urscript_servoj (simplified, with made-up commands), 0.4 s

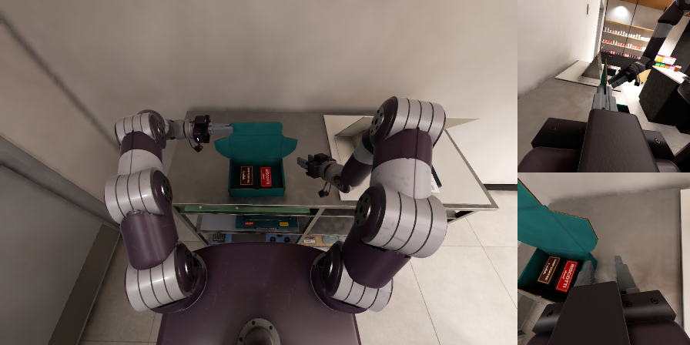R joints 17 23 40 113 -45 -54 12, 489 -183 140, 75 37 -55, 37 -92 -12, 40. L joints 16 54 23 61 -101 -100 41, 545 106 254, 3 -100 0, -100 -3 0, 2. Torso joints 819. Base. Head 0 57. Camera 14 1 781, 54 0 -84, 0 -100 0
right: servoj([0.2914, 0.3938, 0.6990, 1.9758, -0.7916, -0.9369, 0.2090])
right: rq_move(146)
left: servoj([0.2861, 0.9500, 0.4008, 1.0676, -1.7651, -1.7402, 0.7092])
left: rq_move(250)
set_torso([0.819])
set_base([0.000, 0.000, 0.0000])
set_head([0.0004, 0.9938])

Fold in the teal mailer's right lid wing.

right: servoj([0.4522, 0.5837, 0.6445, 1.7901, -1.1970, -1.1192, 0.2818])
left: servoj([0.2856, 0.9467, 0.4029, 1.0709, -1.7630, -1.7368, 0.7061])
left: rq_move(255)
set_base([0.000, 0.000, -0.0001])
